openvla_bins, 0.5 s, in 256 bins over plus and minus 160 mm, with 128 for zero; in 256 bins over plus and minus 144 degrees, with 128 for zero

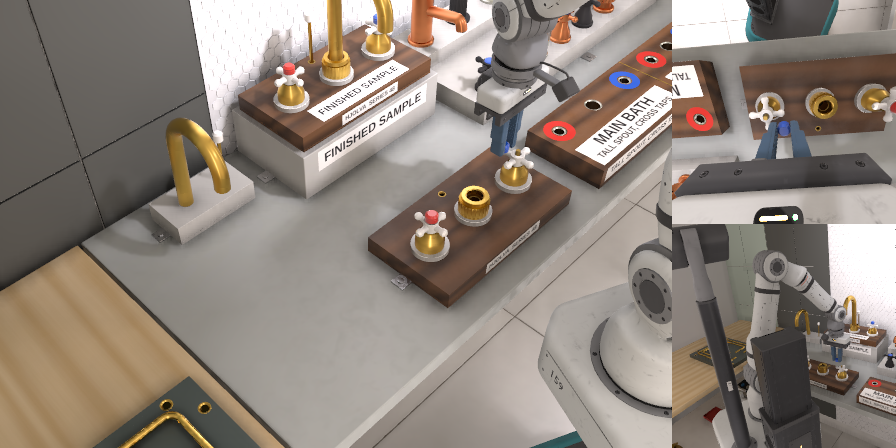R 254 -123 1195, 3 70 71, -71 51 -48, 18. Base. Camera 894, -3 -70 -71

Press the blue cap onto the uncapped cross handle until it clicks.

143 122 131 128 128 128 0 128 128 128
